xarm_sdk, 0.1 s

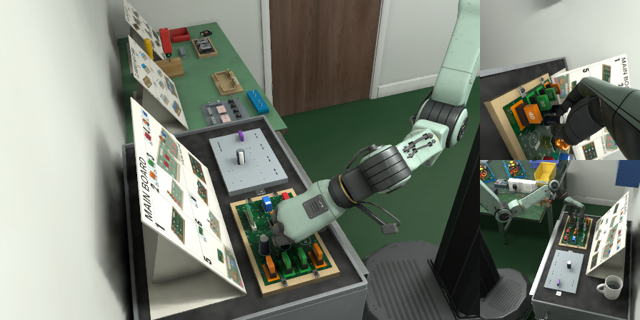R 576 338 37, 31 -47 -82, 88 47 6, 5, tips 19 40 148, 21 74 150, 8 54 76, -14 51 68. Camera 639 934 710, 2 -79 -61, -100 3 -8
arm.set_servo_cartesian([575.6, 337.6, 36.7, 175.9, 34.2, 115.6])
arm.set_gripper_position(39)
arm.move_thumb(19.2, 39.8, 148.0)
arm.move_index(21.0, 74.3, 149.8)
arm.move_middle(8.4, 54.1, 76.2)
arm.move_ring(-13.5, 51.4, 67.8)

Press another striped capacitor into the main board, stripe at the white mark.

arm.set_servo_cartesian([576.2, 336.9, 35.4, 176.3, 34.2, 115.8])
arm.set_gripper_position(0)
arm.move_thumb(19.6, 42.2, 147.6)
arm.move_index(21.4, 71.8, 149.3)
arm.move_middle(8.3, 53.3, 76.7)
arm.move_ring(-13.5, 50.6, 68.2)
